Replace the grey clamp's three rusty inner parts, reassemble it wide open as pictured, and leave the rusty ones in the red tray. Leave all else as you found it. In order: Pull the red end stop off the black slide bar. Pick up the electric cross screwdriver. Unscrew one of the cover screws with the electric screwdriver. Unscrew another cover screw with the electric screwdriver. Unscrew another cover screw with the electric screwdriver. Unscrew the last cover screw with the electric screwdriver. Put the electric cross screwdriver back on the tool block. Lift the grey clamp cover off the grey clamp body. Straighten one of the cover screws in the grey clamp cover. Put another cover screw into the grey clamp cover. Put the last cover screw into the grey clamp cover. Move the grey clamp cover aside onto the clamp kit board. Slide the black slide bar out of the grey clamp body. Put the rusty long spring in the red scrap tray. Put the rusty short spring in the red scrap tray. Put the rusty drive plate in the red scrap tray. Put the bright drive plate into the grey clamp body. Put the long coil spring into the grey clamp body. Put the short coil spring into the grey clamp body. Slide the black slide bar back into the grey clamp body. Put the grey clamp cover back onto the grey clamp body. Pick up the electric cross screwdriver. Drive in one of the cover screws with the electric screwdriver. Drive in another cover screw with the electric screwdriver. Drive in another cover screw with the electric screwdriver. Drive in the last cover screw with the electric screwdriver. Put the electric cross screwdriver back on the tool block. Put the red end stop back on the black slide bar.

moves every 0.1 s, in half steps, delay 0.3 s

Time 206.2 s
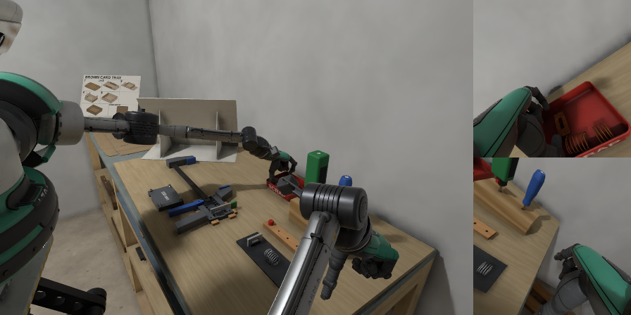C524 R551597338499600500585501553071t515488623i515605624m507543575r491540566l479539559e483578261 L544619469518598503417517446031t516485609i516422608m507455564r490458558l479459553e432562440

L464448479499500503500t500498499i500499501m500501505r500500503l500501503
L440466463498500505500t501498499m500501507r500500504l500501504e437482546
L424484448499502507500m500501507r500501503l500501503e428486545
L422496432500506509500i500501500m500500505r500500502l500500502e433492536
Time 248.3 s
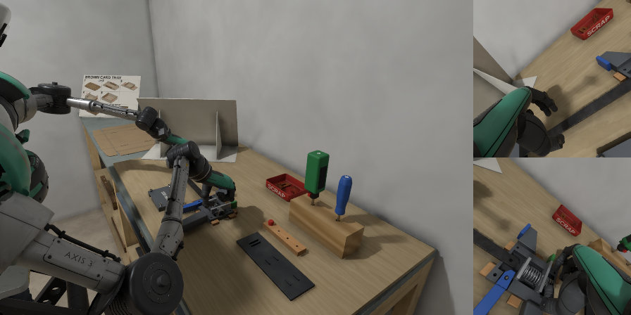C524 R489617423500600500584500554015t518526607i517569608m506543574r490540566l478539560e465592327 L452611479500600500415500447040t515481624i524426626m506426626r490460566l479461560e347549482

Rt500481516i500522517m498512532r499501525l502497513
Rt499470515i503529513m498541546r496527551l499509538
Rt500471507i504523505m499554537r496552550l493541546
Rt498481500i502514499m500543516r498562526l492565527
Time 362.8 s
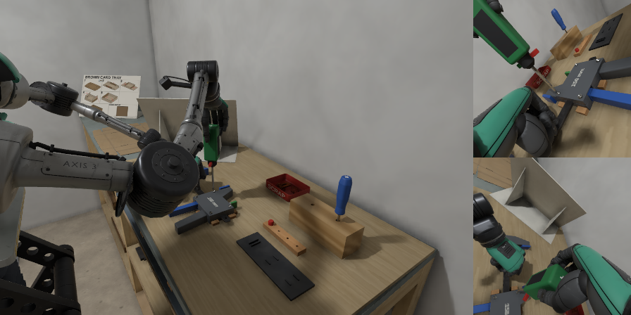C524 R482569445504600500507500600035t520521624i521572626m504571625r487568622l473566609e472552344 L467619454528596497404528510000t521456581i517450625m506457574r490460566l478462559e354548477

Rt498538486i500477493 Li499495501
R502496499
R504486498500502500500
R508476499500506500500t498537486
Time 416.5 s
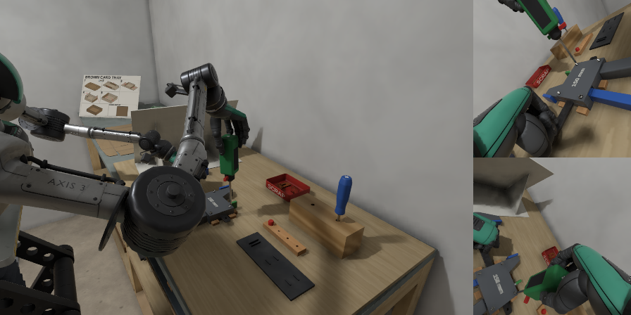C524 R496570424509600498548498588036t515520624i521570625m504571625r487568620l473566609e477554326 L467619454527596497404527509000t521456580i517449625m507457574r490460566l477462559e348568467

hold
hold
hold
Rt502540485
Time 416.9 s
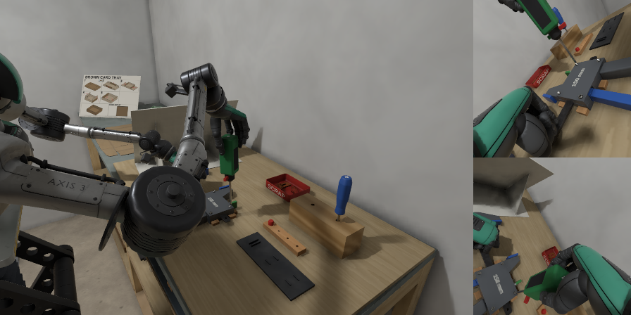C524 R496570424509600498548498588036t515520624i521570625m504571625r487568620l473566609e477554326 L467619454527596497404527509000t521456580i517449625m507457574r490460566l477462559e348568467

hold
hold
hold
hold
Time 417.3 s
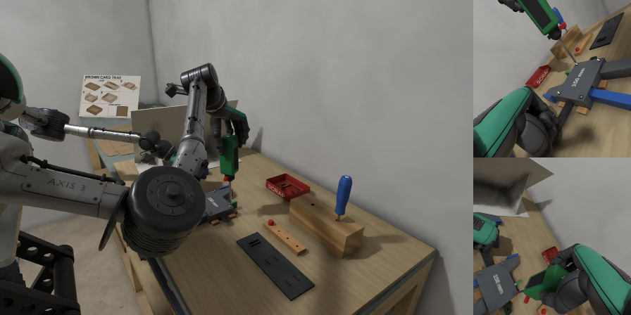C524 R496570424509600498548498588036t515520624i521570625m504571625r487568620l473566609e477554326 L467619454527596497404527509000t521456580i517449625m507457574r490460566l477462559e348568467

hold
hold
hold
hold
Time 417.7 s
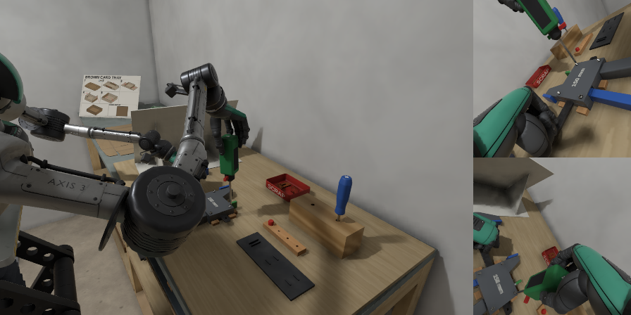C524 R496570424509600498548498588036t515520624i521570625m504571625r487569620l473566609e477554326 L467619454527596497404527509000t521456580i517449625m507457574r490460566l477462559e348568467

hold
hold
hold
hold
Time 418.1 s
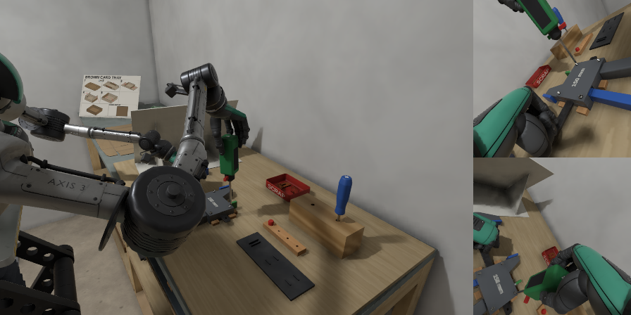C524 R496570424509600498548498588036t515520624i521570625m504571625r487569620l473566609e477554326 L467619454527596497404527509000t521456580i517449625m507457574r490460566l477462559e348568467

hold
hold
hold
Li499498500
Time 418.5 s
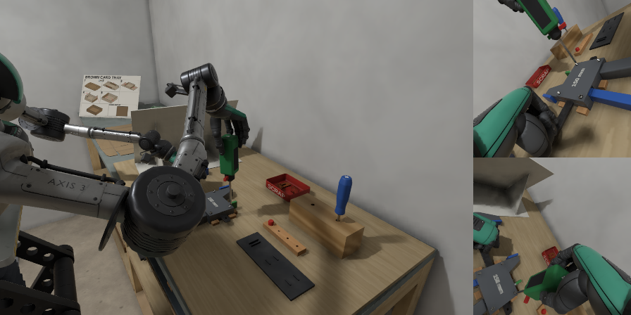C524 R496570424509600498548498588036t515520624i521570625m504571625r487569620l473566609e477554326 L467619454527596497404527509000t521456580i517449625m507457574r490460566l477462559e348568467

hold
hold
R504510500
R504502500
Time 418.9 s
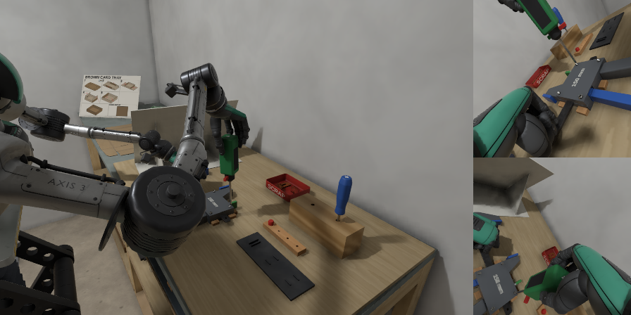C524 R496570424509600498548498588036t515520624i521570625m504571625r487569620l473566609e477554326 L467619454527596497404527509000t521456580i517449625m507457574r490460566l477462559e348568467

R504496500
R503490501
R500488500
hold
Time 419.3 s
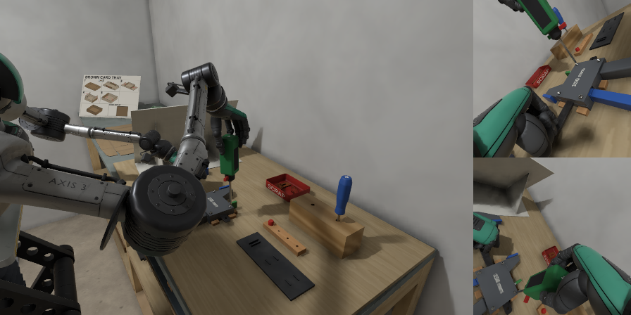C524 R496570424509600497548498588036t515520624i521570625m504571625r487569621l473566609e477554326 L467619454527596497404527509000t521456580i517450625m507457574r490460566l477462559e348568467

hold
Rt501539486
hold
R499500503 Li499496500
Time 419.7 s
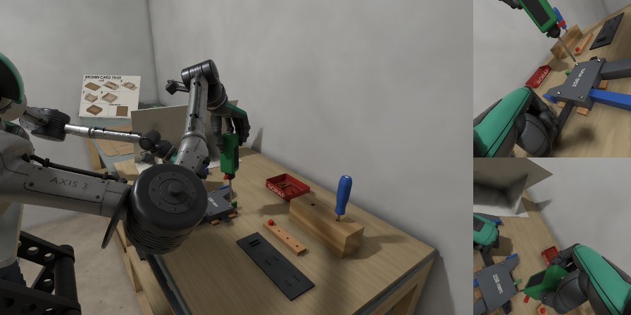C524 R496568424509600497548498588036t515520624i521570625m504571625r487569621l473566609e477553326 L468619454527596497404527509000t521456580i517450625m507457574r490460566l477462559e348568467

R497500503
R497504503
R499508503
R501510502 Li499496501
R500510500t501538486i499481494
R500510500 Li499495501
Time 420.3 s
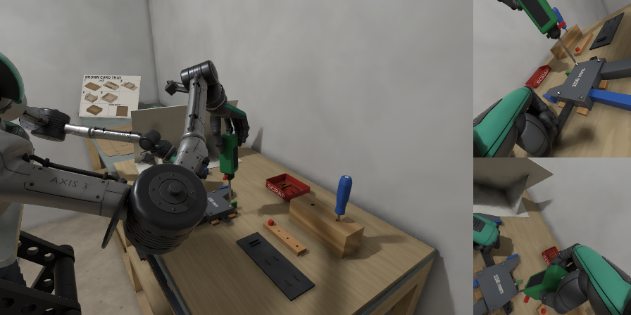C524 R496569424509600497548498588036t515520624i521570625m504571625r487569621l473566609e477554326 L467619454527596497404527509000t521456580i517450625m507457574r490460566l477462559e348568467

R501512502
R503512501
hold
Rt503540486
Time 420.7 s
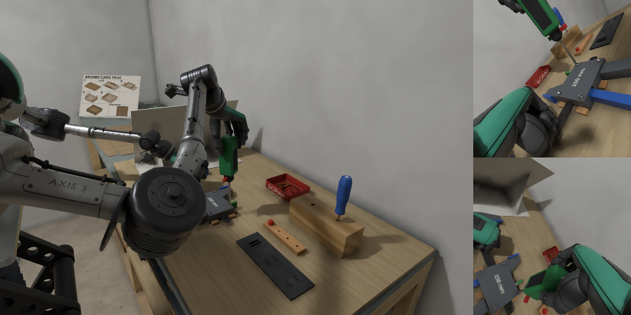C524 R495571424509600498548498588036t515520624i521570625m504571625r487569621l473566609e477555326 L467619454527596497404527509000t521456580i517449625m507457574r490460566l477462559e348568467

hold
hold
hold
Li499497500
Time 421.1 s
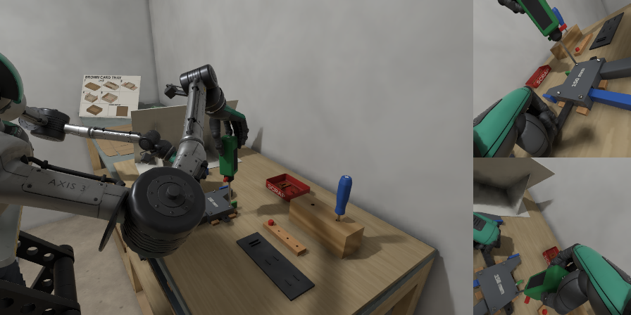C524 R495571425509600498547498588036t513520624i521570625m504572625r487569621l473566609e477555326 L467619454527596497404527509000t521456580i517449625m507457574r490460566l477462559e348568467

Rt508541485i499482495r501492497
Rt512541485i499485496
hold
Rt512540486i499484496r501492498
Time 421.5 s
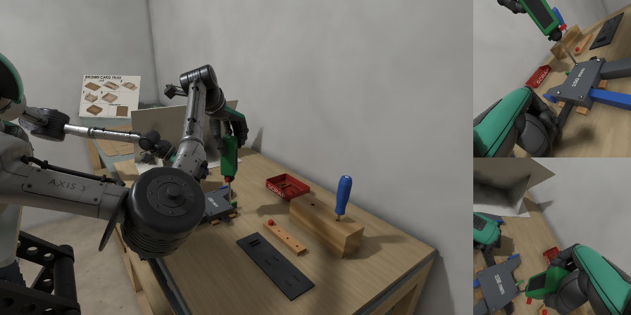C524 R495571425509600498547498588036t508519624i521568625m504572625r487572621l473566609e477555326 L467619454527596497404527509000t521456580i517449625m507457574r490460566l477462559e348568467

hold
hold
R502504499498494501500
R502498499498486501500t512539486r501493498
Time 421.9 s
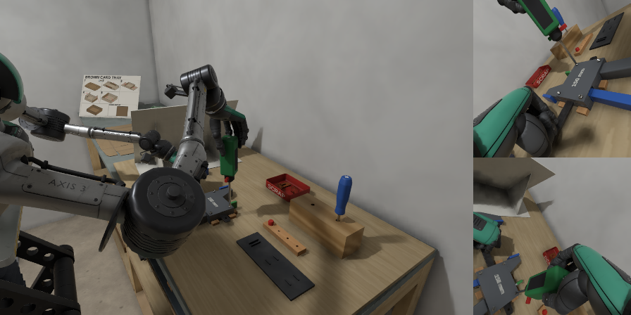C524 R495571425509600498547498588036t510519624i521569625m504572625r487571620l473566609e477555326 L467619454527596497404527509000t521456580i517449625m507457574r490460566l477462559e348568467

R504498498500480500500
R504498498500480500500t508538487m501488497
R502496499500480500500
R500496500500480500500t504536487i499481494 Li499495501
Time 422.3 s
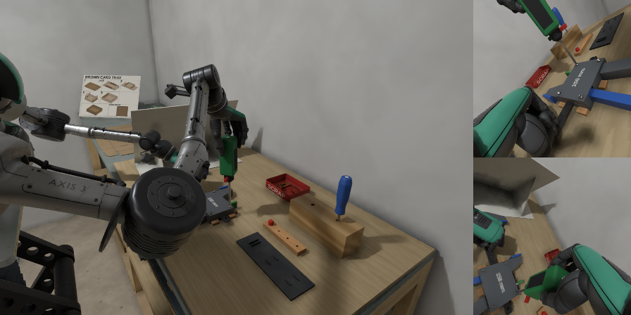C524 R495570424509600498540499592036t515520624i521570626m504572625r487570620l473566609e477554325 L467619454527596497404527509000t521456580i517450625m507457574r490460566l477462559e348568467

R500494500500484500500e504492494
R500492500500488500500t500534488
R500490500500488500500
R500492500500488500500t499535487i500479494r501496499
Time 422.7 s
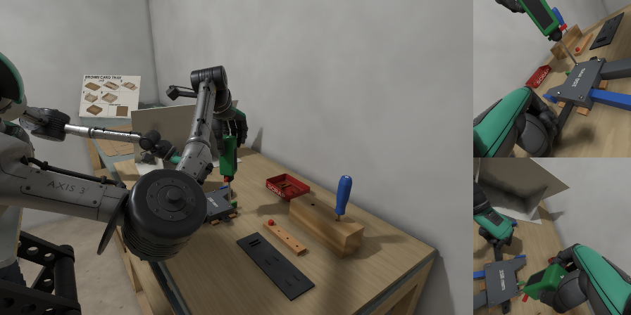C524 R495570424509600499525499597036t520521624i520572626m504571626r487568620l473566609e477554324 L467619454527596497404527509000t521456580i517450625m507457574r490460566l477462559e348568467

R503494501500488500500
R503496501500488500500
R500496500500488500500t498536487m500488496 Li499495501
R500498500500490500500
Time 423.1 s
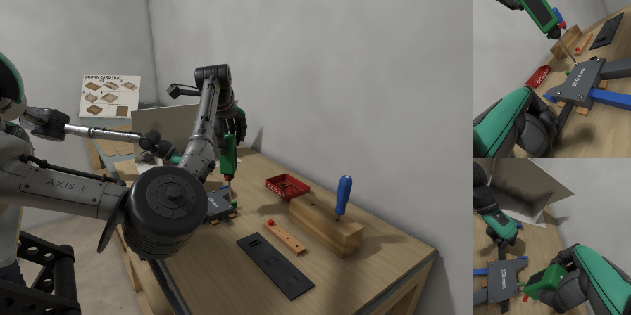C524 R495569424509600500517499599035t520521624i520572626m504571626r487568620l473566609e478553323 L467619454527596497404527509000t521456580i517450625m507457574r490460566l477462559e348568467

R500498500500494500500
Rt498535487
hold
Rt497535487
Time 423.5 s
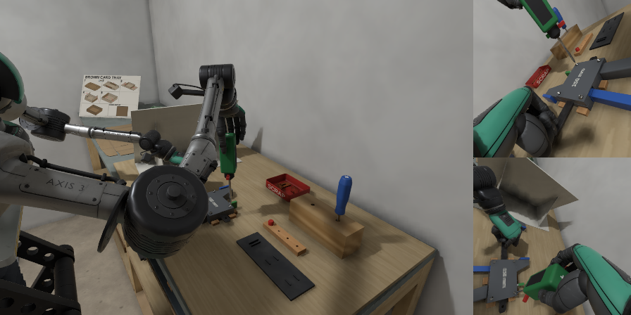C524 R495569424509600501509498600035t519521624i521572626m504571626r487568620l473566609e478553323 L467619454527596497404527509000t521456580i517450625m507457574r490460566l477462559e348568467

hold
Li499494501
R501500502
hold
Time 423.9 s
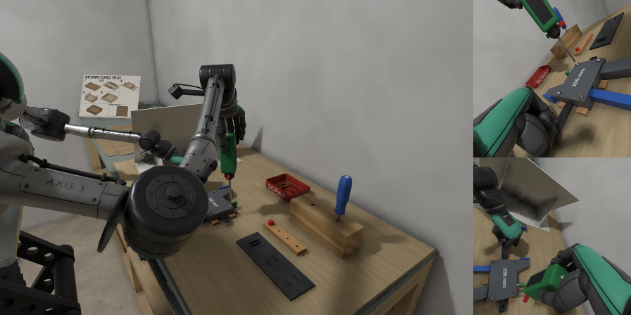C524 R495568424509600501509498600036t517521624i521572626m504571626r487568620l473566609e478553323 L467619454527596497404527509000t521456580i517450625m507457574r490460566l477462559e348568467

hold
Rt498536487
hold
hold
R500492500500504500500
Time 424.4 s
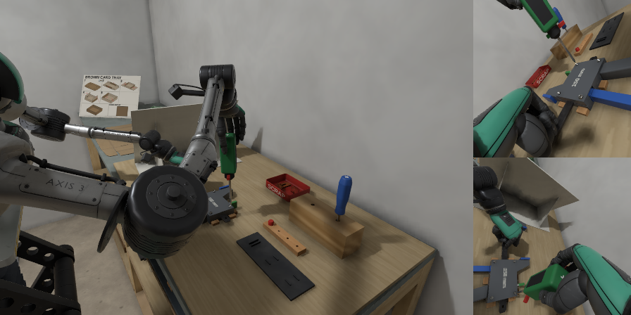C524 R495569424509600501509498600036t517521624i521571626m504572626r487569620l473566609e478553323 L467619454527596497404527509000t521456580i517450625m507457574r490460566l477462559e348568467

R497484499500510500500
R497484499500520500500
R496492500500528500500
R493496499500534500500
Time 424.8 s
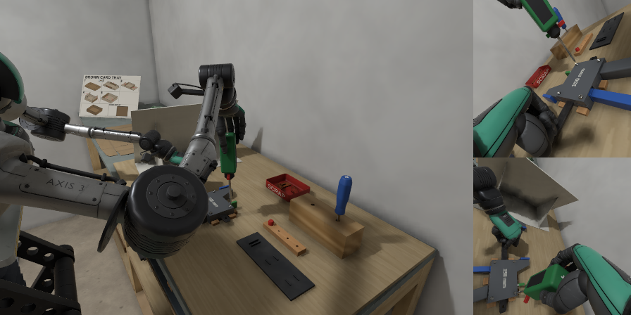C524 R495568424509600501511498599036t516521624i521571626m504572626r487569620l473566609e478553323 L467619454527596497404527509000t521456580i517450625m507457574r490460566l477462559e348568467

R494496496500536500500
R494496496500534500500
R489498496500530500500
R470502483500520500500
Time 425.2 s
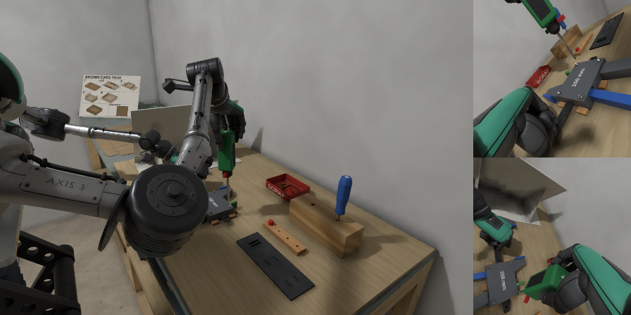C524 R494566423509600499531498595036t516521624i521571626m504572626r487569620l473566609e478552324 L467619454527596497404527509000t521456580i517450625m507457574r490460566l477462559e348568467

R453504468
R454506466
R464504472e501502478
R481502487
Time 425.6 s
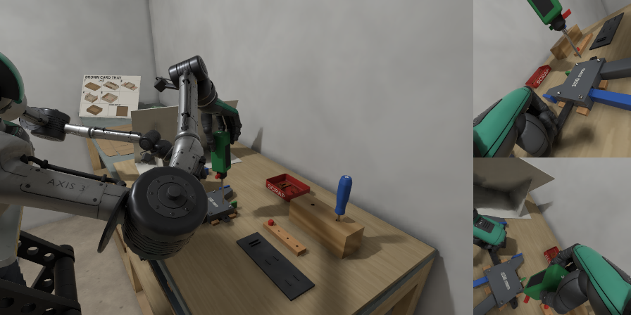C524 R489567420509600498548498588036t516521624i521571626m504572626r487569620l473566609e478553324 L467619454527596497404527510000t521456580i517450625m507457574r490460566l477462559e348568467

R494500496
hold
hold
R498500505
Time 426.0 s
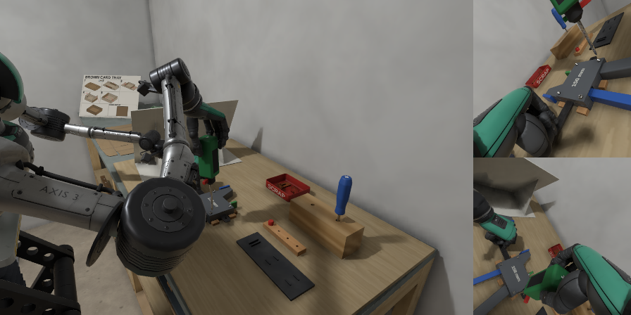C524 R482567415509600498548498588036t516521624i521571626m504572626r487569620l473566609e478555319 L467619454527596497404527509000t521456580i517449625m507457574r490460566l477462559e348568467

R495500509
R497502508
R502504504t498536487m501487495r501495499
R503508501
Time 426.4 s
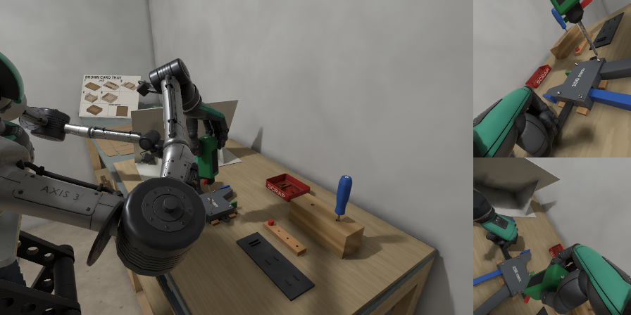C524 R482568416509600498548498588036t516521624i521571626m504572626r487569620l473566609e478555319 L467619454527596497404527509000t521456580i517449625m507457574r490460566l477462559e348568467

R503510501
R501510502
R501510502t501537487m500486495r501493498
R500512500
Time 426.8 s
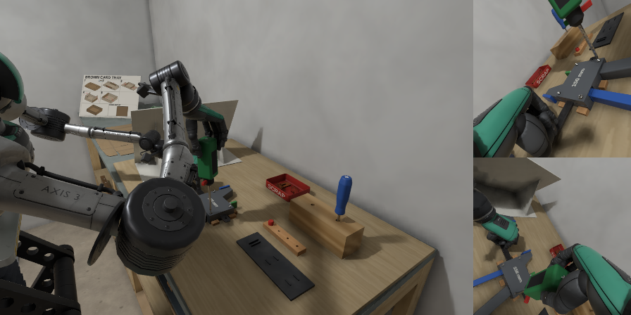C524 R482569417509600497548498588036t514521624i521571626m504572625r487570621l473566609e477555320 L467619454527596497404527509000t521456580i517449625m507457574r490460566l477462559e348568467

R502512499
R502512499
hold
R503512501t502538486i500479494
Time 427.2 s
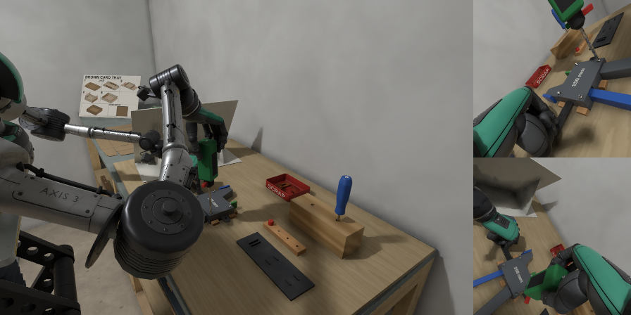C524 R481570417509600498548497588036t514521624i521571626m504572625r487570620l473566609e477556319 L467619454527596497404527509000t521456580i517449625m507457574r490460566l477462559e348568467

hold
hold
Rt507539486i498483495r501493499
Rt514540487i498486496
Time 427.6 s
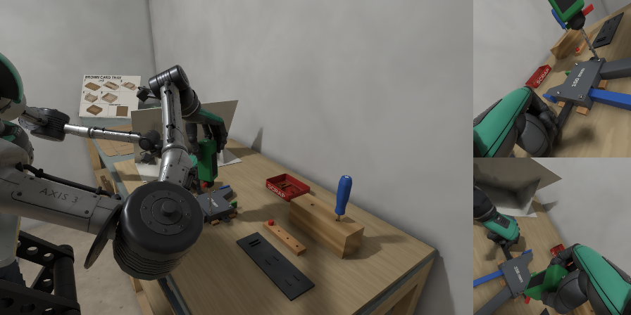C524 R481571417509600498548497588036t512520624i522570626m504572625r487571620l473566609e477556319 L467619454527596497404527509000t521456580i517449625m507457574r490460566l477462559e348568467

Rt520539487i498488496m499484495
Rt524538488r501492498
Rt525537489i498490497m498484496 Li499496500
Rt526536489i498491498m497485496r501493498
